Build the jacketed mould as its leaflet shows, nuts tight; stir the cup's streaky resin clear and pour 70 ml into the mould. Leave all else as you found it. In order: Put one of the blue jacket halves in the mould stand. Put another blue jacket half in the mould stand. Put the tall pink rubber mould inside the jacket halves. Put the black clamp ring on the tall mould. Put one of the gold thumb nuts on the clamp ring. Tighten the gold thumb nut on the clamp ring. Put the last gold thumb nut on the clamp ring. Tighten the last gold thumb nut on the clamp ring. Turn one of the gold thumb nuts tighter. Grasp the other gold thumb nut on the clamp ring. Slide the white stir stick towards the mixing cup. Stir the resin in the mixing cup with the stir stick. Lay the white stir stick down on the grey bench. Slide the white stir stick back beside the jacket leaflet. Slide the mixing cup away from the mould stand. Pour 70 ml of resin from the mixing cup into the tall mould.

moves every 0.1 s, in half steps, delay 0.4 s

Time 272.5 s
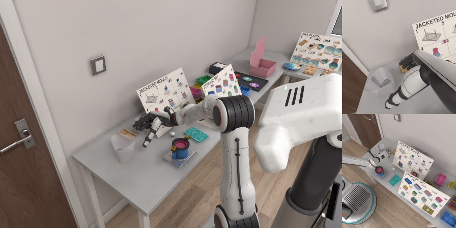C534 R463689482430565470460499592136t521486676i530647677m506645678r482646673l460647646e546594389

hold
hold
hold
hold
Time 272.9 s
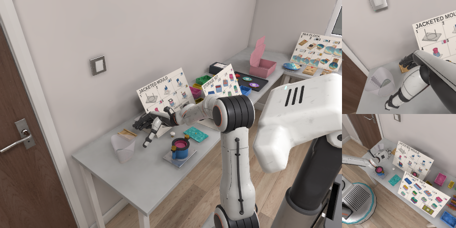C534 R463689482430565470460499592136t521485675i530648677m506649678r482650673l460647646e546594389

Re501506494
hold
Re503514490
Re503518488
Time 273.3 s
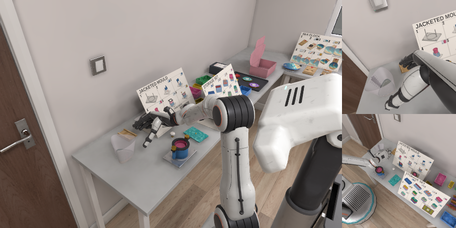C534 R463689482430565470460500592136t521485675i530648677m506649678r482650673l460647646e546594389

Re503522486
R500494498e503522484
Re503526484
Re503530484
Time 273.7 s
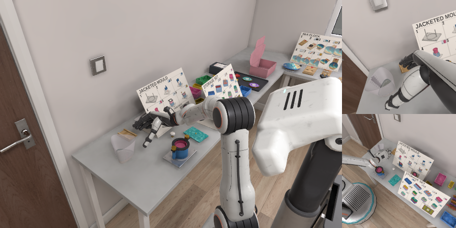C534 R463689482430565470460499592136t521485675i530648677m506649678r482650673l460647646e546596388

Re503532484
R502496500e505534484
Re503536484
Re503536484
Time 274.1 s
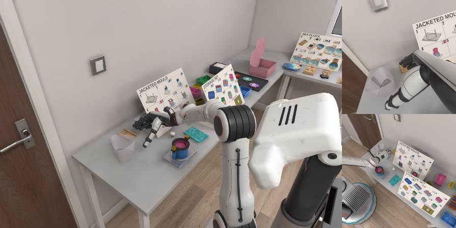C534 R463689482430565470460499592136t521485675i530648677m506649678r482650673l460647646e547601385

R500498498e503536484
Re503538486
Re503538486
Re503538486
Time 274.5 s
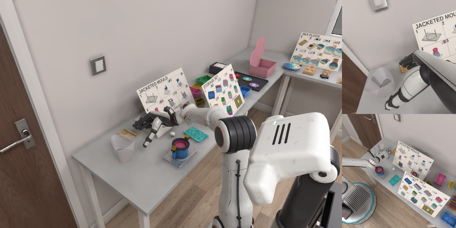C534 R463689482430565470460500592136t521485675i530648677m506649678r482650673l460647646e548608381

Re503538488
Re503538490
Re503538490
Re503538490
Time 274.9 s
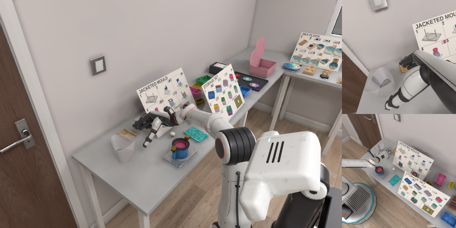C534 R463689482431565470460500592136t521485675i530648677m506649678r482650673l460647646e549616378

Re503540492
Re503540492
Re503540494
R500500498e501536494
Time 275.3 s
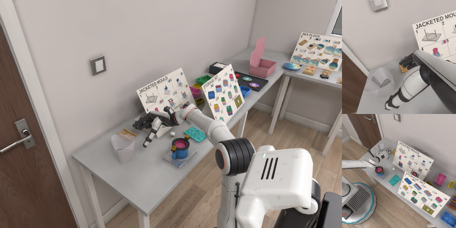C534 R463689482430565470460499592136t521485675i530648677m506649678r482650673l460647646e549624375

Re500528496
Re500520498
Re500516500
hold
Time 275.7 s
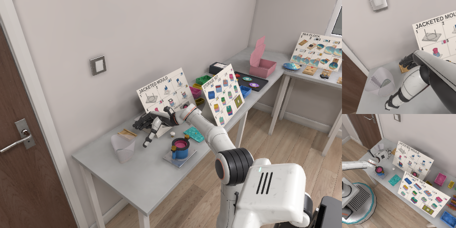C534 R463689482430565470460500592136t521485675i530648677m506649678r482650673l460647646e550633374

Re500510500
hold
hold
hold
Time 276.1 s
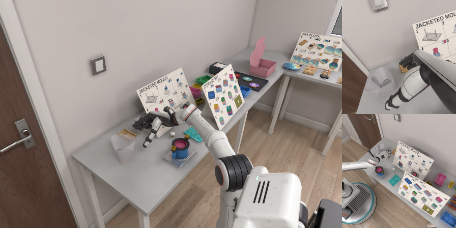C534 R463689482430565470460500592136t521485675i530648677m506649678r482650673l460647646e550638373

hold
hold
hold
hold
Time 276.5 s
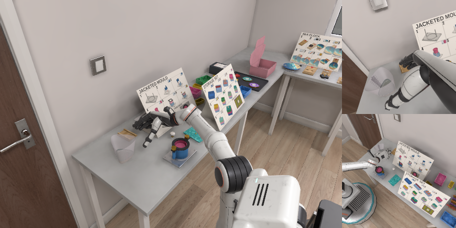C534 R463689482430565470460499592136t521485675i530648677m506649678r482650673l460647646e550639373

hold
hold
hold
hold
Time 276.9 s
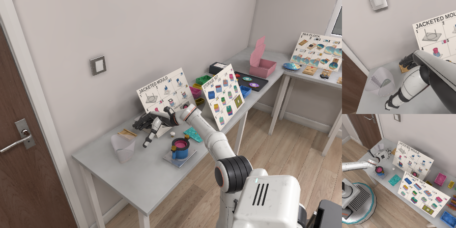C534 R463689482430565470460499592136t521485675i530648677m506649678r482650673l460647646e550639373

hold
hold
hold
hold
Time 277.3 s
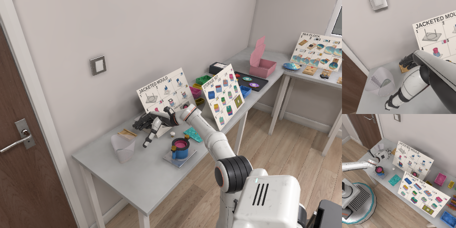C534 R463689482430565470460499592136t521485675i530648677m506649678r482650673l460647646e550639373

hold
hold
hold
hold
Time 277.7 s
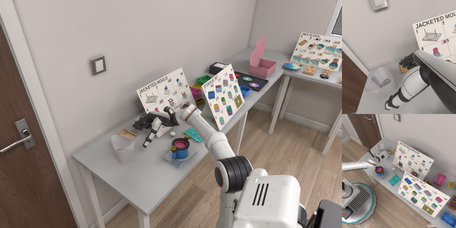C534 R463689482430565470460499592136t521485675i530648677m506649678r482650673l460647646e550639373

hold
hold
hold
hold
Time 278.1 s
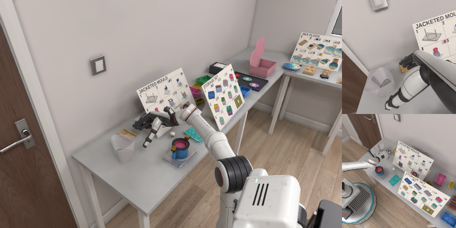C534 R463689482430565470460499592136t521485675i530648677m506649678r482650673l460647646e550639373

hold
hold
hold
hold
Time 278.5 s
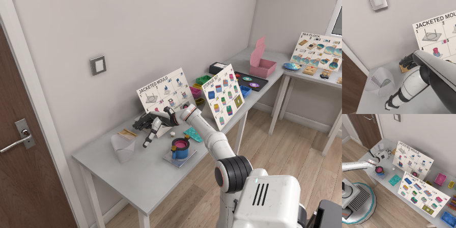C534 R463689482430565470460499592136t521485675i530648677m506649678r482650673l460647646e550639373

hold
hold
hold
hold
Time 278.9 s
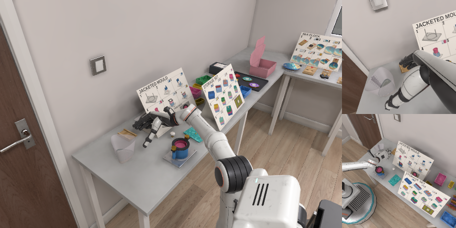C534 R463689482430565470460499592136t521485675i530648677m506649678r482650673l460647646e550639373

hold
R503498492500508498500
R506496482500516496500
R507492469503530494500
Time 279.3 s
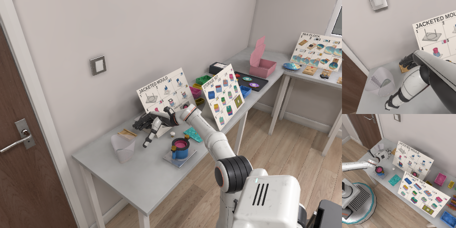C534 R463689482430565470460499592136t521485675i530648677m506649678r482650673l460647646e550639373

R510494461503540492500
R506494458503538492500
R503494466501532494500
R501496470500530496500
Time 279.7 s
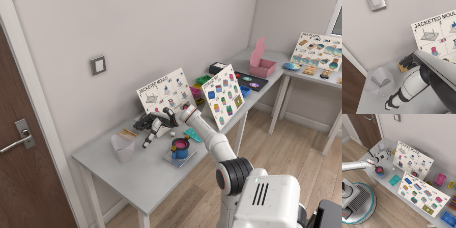C534 R463689480430566474465500594136t521485675i530648677m506649678r482650673l460647646e551638369

R498498474500526500500
R494498477500522502500
R492498479500520502500
R490500479500520502500
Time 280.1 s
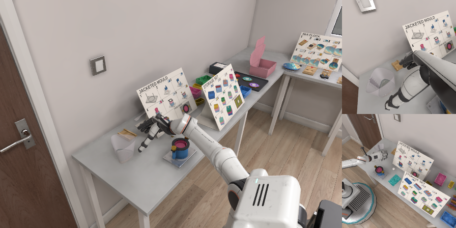C534 R464688474428569495493500600136t521484675i530648677m506649678r482650673l460647646e557638350

R490502481502520504500
R485504485501518506500
R483506486501516508500
R481508486501516508500
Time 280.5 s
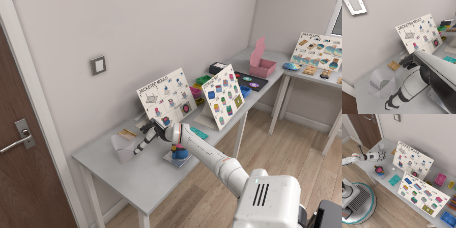C534 R463688470427568508511500599136t521485675i530648677m506649678r482650673l460647646e563639343

R481508486501516508500
R481508486503516510500
R481508488503516510500
R483504492503510508500
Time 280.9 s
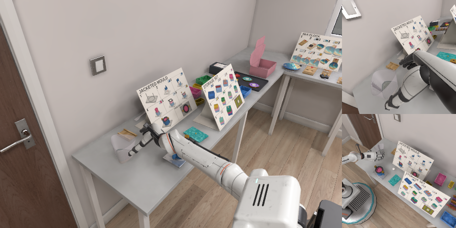C534 R460688467426565519525500597136t521485675i530648677m506649678r482650673l460647646e567640341

hold
hold
hold
hold
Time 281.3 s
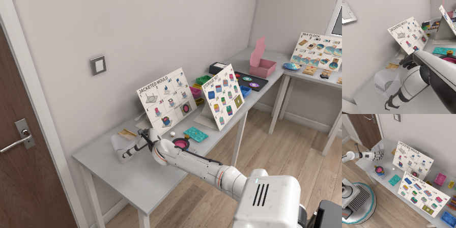C534 R456690464425559530537500593136t521485675i530648677m506649678r482650673l460647646e569640343

hold
hold
hold
hold
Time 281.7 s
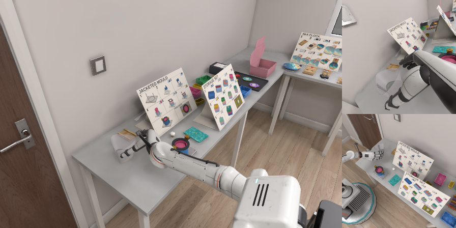C534 R455690464424558531538500592136t521485675i530648677m506649678r482650673l460647646e569640344

hold
hold
hold
hold
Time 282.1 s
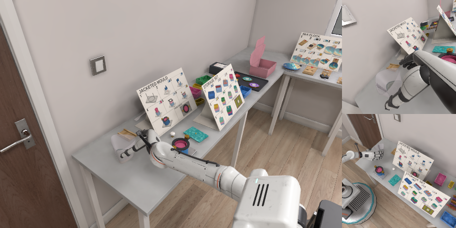C534 R455690464424558531538500592136t521485675i530648677m506649678r482650673l460647646e569640344

hold
hold
hold
hold
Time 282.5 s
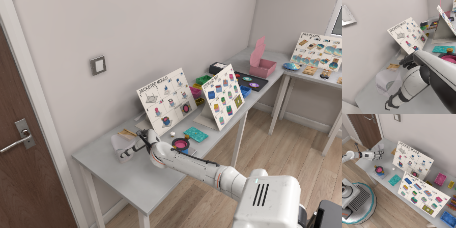C534 R455690464424558531538500592136t521485675i530648677m506649678r482650673l460647646e569640344

hold
hold
hold
hold
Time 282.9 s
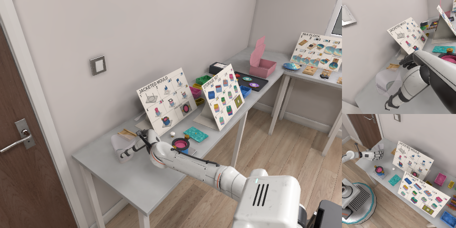C534 R455690464424558531538500592136t521485675i530648677m506649678r482650673l460647646e569640344

hold
hold
hold
hold
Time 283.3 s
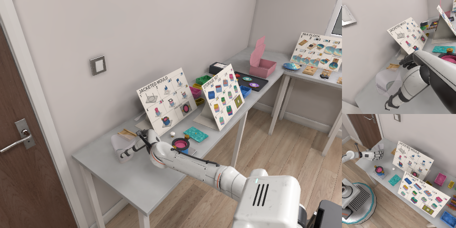C534 R455690464424558531538500592136t521485675i530648677m506649678r482650673l460647646e569640344

hold
hold
hold
hold
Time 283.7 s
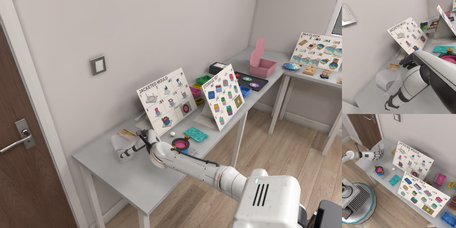C534 R455690464424558531538500592136t521485675i530648677m506649678r482650673l460647646e569640344

hold
hold
hold
hold
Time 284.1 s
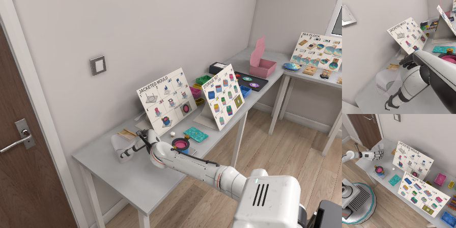C534 R455690464424558531538500592136t521485675i530648677m506649678r482650673l460647646e569640344

hold
hold
hold
hold
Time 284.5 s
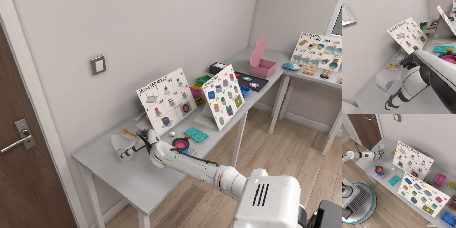C534 R455690464424558531538500592136t521485675i530648677m506649678r482650673l460647646e569640344

hold
hold
hold
hold
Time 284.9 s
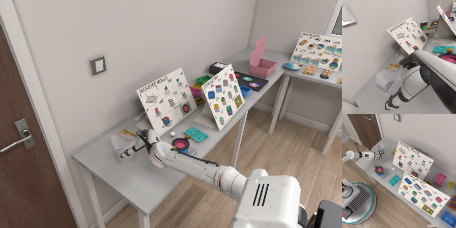C534 R455690464424558531538500592136t521485675i530648677m506649678r482650673l460647646e569640344

hold
hold
R494506503
R485512507
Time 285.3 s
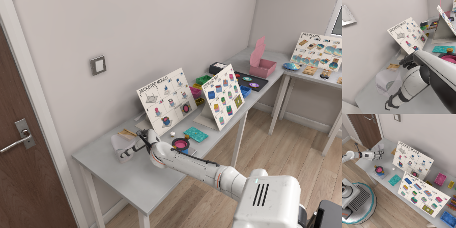C534 R455690464424558531538500592136t521485675i530648677m506649678r482650673l460647646e569640344

R475520512
R466522517
R466524517
R471522513
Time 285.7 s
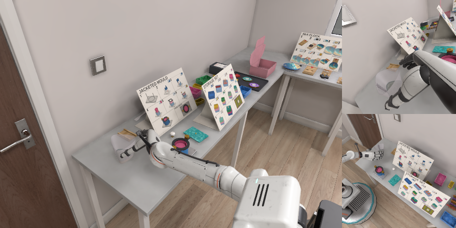C534 R455690464425558531538500592136t521485675i530648677m506649678r482650673l460647646e568639344

R477518510
R481512508
R488508505
R492506503
